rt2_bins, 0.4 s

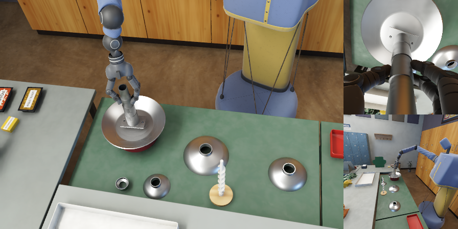R 880 -291 281, 28 22 -93, -58 81 1, 34, tips 0 -29 176, 15 28 178, -15 27 178. Base. Camera 1595 496 1560, -46 -36 -81, -50 86 -10

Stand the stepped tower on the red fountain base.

0 128 128 120 128 128 128 223 128 128 128 128 128 128 128 128 128 128 128 128
